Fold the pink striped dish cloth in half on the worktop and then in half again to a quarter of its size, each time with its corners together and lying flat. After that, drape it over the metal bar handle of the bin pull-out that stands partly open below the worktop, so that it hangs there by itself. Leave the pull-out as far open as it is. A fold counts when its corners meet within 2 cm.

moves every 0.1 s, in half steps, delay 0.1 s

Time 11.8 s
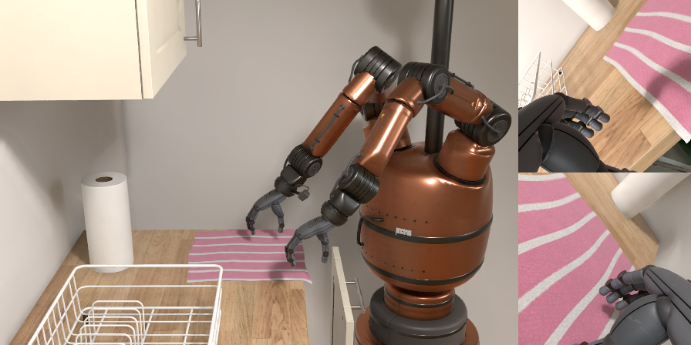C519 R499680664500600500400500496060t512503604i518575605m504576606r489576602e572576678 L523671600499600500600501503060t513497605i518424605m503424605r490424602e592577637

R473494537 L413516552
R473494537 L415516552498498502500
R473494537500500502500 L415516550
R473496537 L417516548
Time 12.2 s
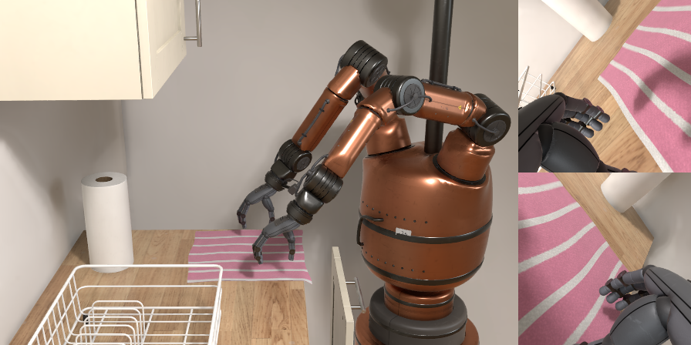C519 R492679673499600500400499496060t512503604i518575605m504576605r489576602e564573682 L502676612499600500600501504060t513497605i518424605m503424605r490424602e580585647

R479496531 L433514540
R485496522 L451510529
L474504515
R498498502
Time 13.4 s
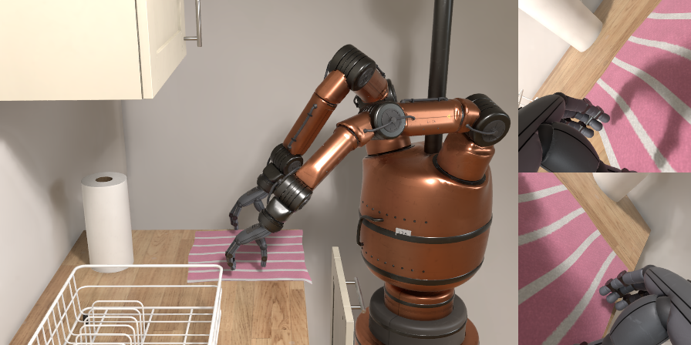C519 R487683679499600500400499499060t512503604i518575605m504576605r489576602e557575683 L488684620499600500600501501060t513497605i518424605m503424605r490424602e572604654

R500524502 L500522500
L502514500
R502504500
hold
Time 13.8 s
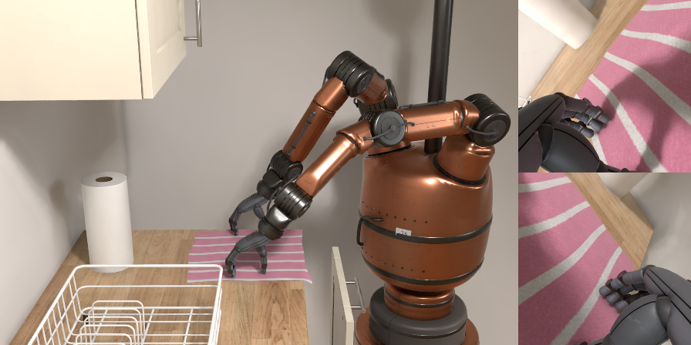C519 R486688679499600500400499499060t512503604i518575605m504576605r489576602e556579682 L488689621499600500600501500060t513497605i518424605m503424605r490424602e572608654

hold
R500506500 L500502500
R500508500 L500506500
hold
R502508500i500501500
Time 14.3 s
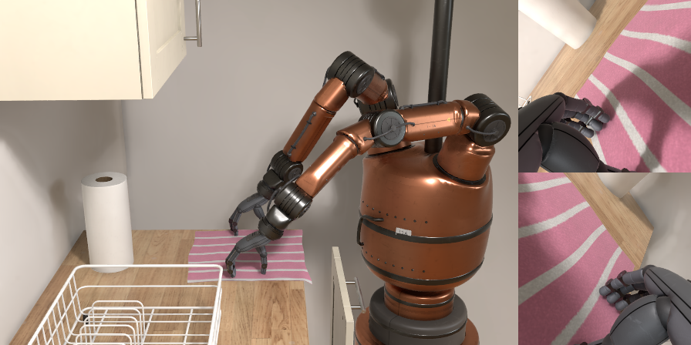C519 R486688679498600500400498499060t512502604i518575605m504576605r489576602e556580681 L488689621498600500600502500060t513497605i518424605m503424605r490424602e572609654

Rm499500501
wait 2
R502506500t501501500m500500501 L500504500
R502504500t501506501i500496500m500495501r500495500 Lt500495500i500504500m500505500r500505500
Rt501506500 L500502500
Rt500505500i500496500m500495500r500495500 Li500504500m500505500r500505500
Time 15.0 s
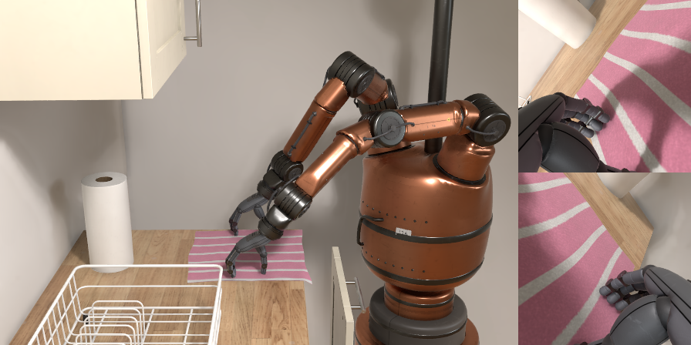C519 R486688679498600500400498499059t512504604i517575605m503575605r489575602e556580681 L488689621499600500600501500059t513497605i518425605m503425605r490425602e572609654

R502504502t500504500i500496500m500495500r500495500 Lt500495500i500505500m500505500r500505500
Rt500504500i500496500m500495500r500495500 Lm500505500r500505500
Rt500504500i500495500m500495500r500495500 Lt500495500i500505500m500505500r500505500
Rt500504500i500495500m500495500r500495500 Lt500495500i500505500m500505500r500505500
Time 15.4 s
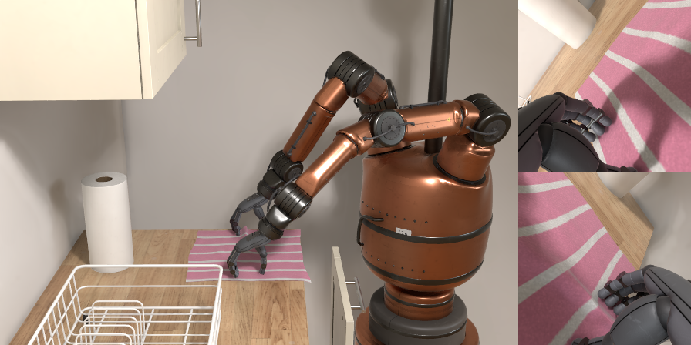C519 R486688679498600500400498499050t513508605i517570605m503571605r489569602e556579682 L488689621499600500600501500050t512493605i518430605m503431605r490431602e572609654

Rt500504500i500495500m500495500r500495500 Lt500495500i500505500m500505500r500505500
Rt500504500i500495500m500495500r500495500 Lt500495500i500505500m500505500r500505500
Rt500504500i500495500m500495500r500495500 Lt500495500i500505500m500505500r500505500
Rt500505500i500495500m500495500r500495500 Lt500495500i500506500m500505500r500505500
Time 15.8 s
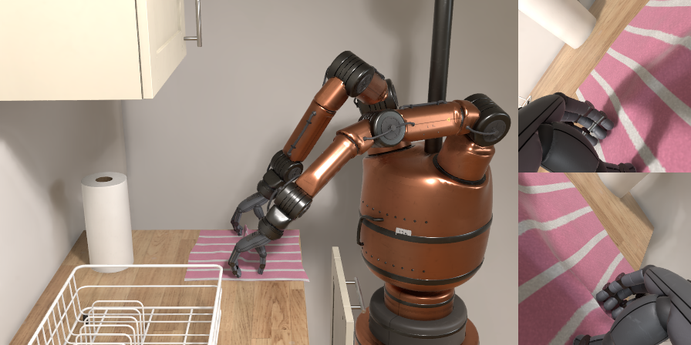C519 R486688679498600500400498499041t513511605i517565605m503565605r490563602e556579682 L488689621499600500600501500040t512489604i518436605m504437605r490437602e572609654

Ri500494500m500495500r500495500 Lt500495500i500506500m500505500r500505500
Rt500505500i500495500m500495500r500495500 Lt500495500i500506500m500505500r500505500
R500504500t500505500i500494500m500495500r500494500 Lt500495500i500506500m500505500r500505500
Rt500505500i500494500m500495500r500494500 Lt500495500i500506500m500505500r500505500
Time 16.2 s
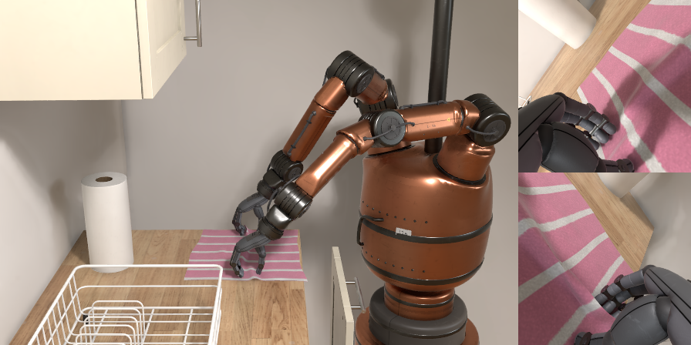C519 R487688679498600500400498499031t513515605i517559605m503558605r490556602e555579682 L488689621499600500600501500028t512484605i518444606m504444605r490444602e572609654

Rt500505500i500494500m500495500r500494500 Lt500494500i500506500m500505500r500505500
Rt500506500i500494500m500495500r500494500 Lt500494500i500506500m500505500r500505500
Rt500506500i500494500m500495500r500494500 Lt500494500i500506500m500505500r500505500
Rt500506500i500494500m500495500r500494500 Lt501494500i500507500m500505500r500505500
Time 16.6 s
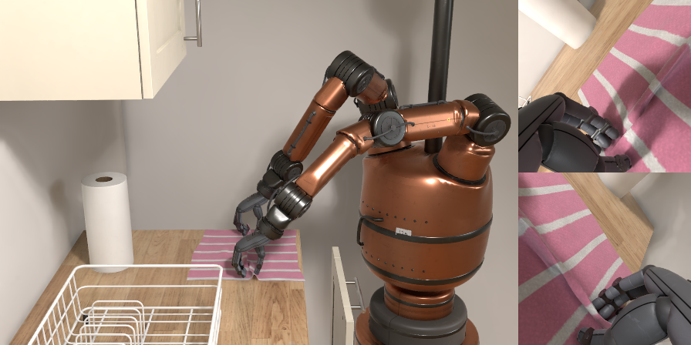C519 R486688679499600500400499499020t512520605i517552606m503552605r489549603e555579682 L488689621499600500600501500016t512479605i518451606m504450605r490450602e572609654

Rt500506500i500494500m500495500r500494500 Lt501494500i500507499m500505500r500505500
Rt500507500i500494500m500495500r500494500 Lt500494500i500507498m500505500r500506500
Rt500507499i500494499m500495500r500495499 Lt500494500i500506498m500505500r500506500
Rt500507499i500493498m500495500 Lt500493500m500505500r500506500
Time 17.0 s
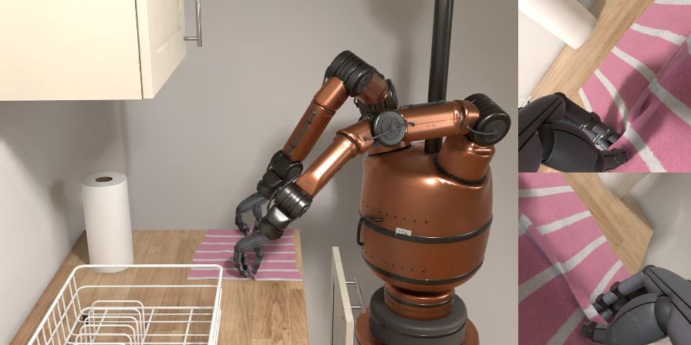C519 R486688679499600500400499499007t512526605i517546606m503546605r489541603e555579682 L488689621499600500600501500003t513473605i518459605m504456606r490456603e572609654

Rt500507499m500495500 Lt500492499m500505499
Rt500505500i500496499m500495500 Lt500495499i500499500m500501499
Rt501506498i500498499m500499499 Lt501487496i499505498m500504498
Rt501515495i499493497m501497498 Lt502480493i498509496m501506497
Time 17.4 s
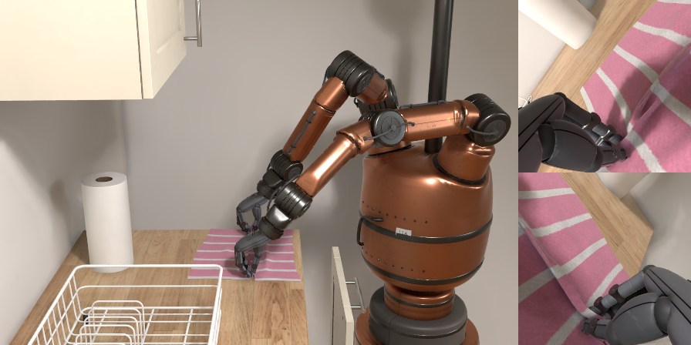C519 R486688679499600500400499499000t512528605i518541605m503541605r489538602e555579682 L488689621499600500600501500000t512471606i518459605m503459606r489462603e572609654

Rt502523491i499488495m501494497 Lt502476490i498513494m501508496
Rt502525490i499489495
hold
Lt502477490
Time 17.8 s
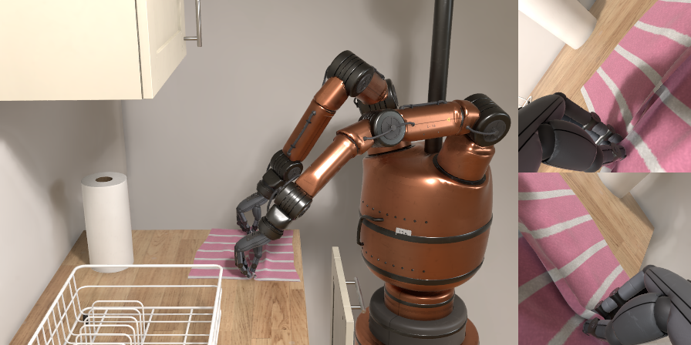C519 R486688679499600500400499499000t511529605i515540604m503540605r489538602e555579682 L488689621498600500600502500000t513470605i518458605m504460606r490462603e572609654

R502506502 L500504500
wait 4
L500500500
L500496500m500507496
L498494500t501485494i499505498m499501498r499494500
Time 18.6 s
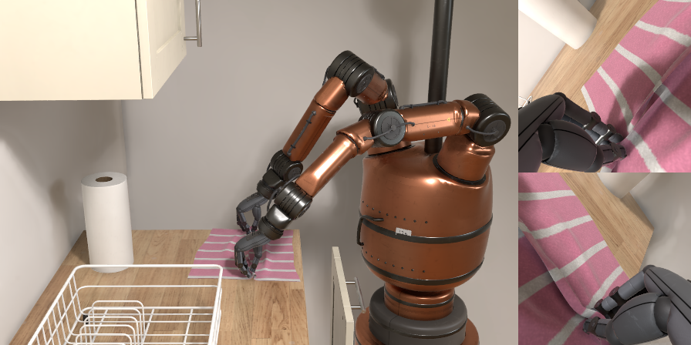C519 R486688679498600500400498499000t512530605i516540605m503540605r489538602e555579682 L488689621499600500600501500000t513470605i518458605m505460606r490462603e572609654

L498492500500498500500t500500498i499491501m498488500r499486501
L496494500t499511499i500483501m499482500r499482500
L496496500500498498500t499515500i499482500m500484500r500483500
L496498500500496498500i500487499m500489500r501490499
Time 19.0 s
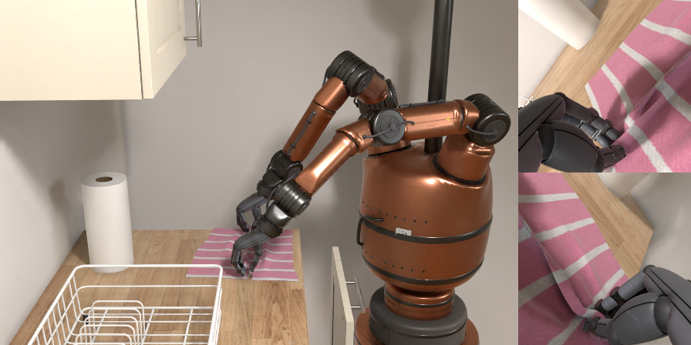C519 R486688679498600500400498499000t512530605i516541605m503540605r489538602e555579682 L487688621499600500600501501007t513470604i518451606m503450606r488450603e571608654

L494498502500496498500t500506500i500495499r501494499
L492500502500496498500m500498500
L494502502500496498500
L494500502500498498500
